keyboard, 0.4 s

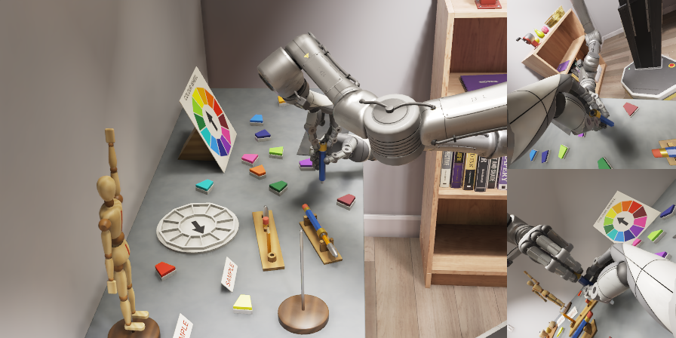R 114 922 1539, -52 -7 -85, -84 -9 53, 8, tips 16 36 134, 26 61 136, 6 60 135, -11 58 132. L 112 879 1534, -3 100 0, -84 -2 -54, 11, tips 16 -36 134, 26 -66 136, 7 -63 136, -11 -46 60. Base. Camera 1025, -3 52 85, 100 5 0

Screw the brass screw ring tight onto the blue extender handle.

R> w1 x8 L> r1 w2 k1 e14 thumb 3 6 2 index 1 -4 1 middle 0 -5 1
